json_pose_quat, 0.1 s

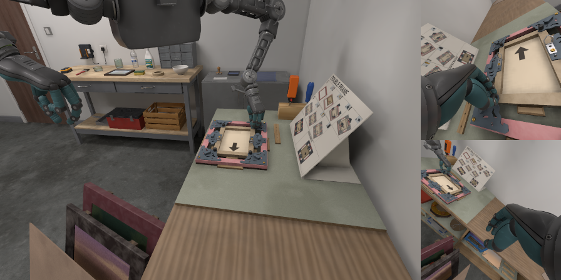R 379 -401 1197, 0 0 -100, 57 82 0, 20, tips 15 29 124, 24 65 125, 6 64 125, -10 40 66. L 241 314 894, 0 0 -100, -96 26 0, 7, tips 16 -33 124, 24 -56 126, 6 -54 125, -10 -43 56. Base. Camera 936 -364 1392, -73 45 -52, 55 84 -5
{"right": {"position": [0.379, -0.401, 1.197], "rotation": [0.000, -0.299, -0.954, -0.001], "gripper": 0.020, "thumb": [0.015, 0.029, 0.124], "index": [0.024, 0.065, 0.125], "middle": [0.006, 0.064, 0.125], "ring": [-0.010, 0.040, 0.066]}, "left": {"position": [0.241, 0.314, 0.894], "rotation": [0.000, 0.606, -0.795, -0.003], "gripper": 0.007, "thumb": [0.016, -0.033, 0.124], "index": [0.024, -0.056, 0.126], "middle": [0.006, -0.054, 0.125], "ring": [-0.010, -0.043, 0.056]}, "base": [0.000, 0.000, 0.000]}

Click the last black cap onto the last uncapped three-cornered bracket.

{"right": {"thumb": [0.015, 0.030, 0.124], "index": [0.024, 0.064, 0.125], "ring": [-0.010, 0.040, 0.065]}, "left": {"gripper": 0.004, "thumb": [0.016, -0.034, 0.124]}}
